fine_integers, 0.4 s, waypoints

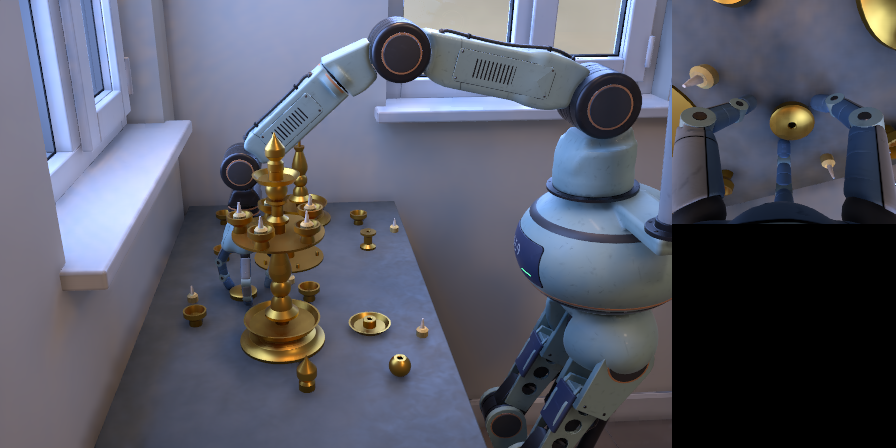R 632 -1 15, 0 0 -100, 85 52 0, 70, tips 0 -43 146, 37 21 146, -37 21 147. Base. Camera 521 1183 648, -5 -92 -39, -100 5 -1
63238,-53,1462,15382,27326,-34,6963,0,-4298,14644,3702,2102,14620,-3717,2141,14655,0,0,0

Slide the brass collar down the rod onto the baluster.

63226,-62,1296,15388,27309,-97,5554,0,-3399,14650,3199,1841,14623,-3092,1720,14662,0,4,0
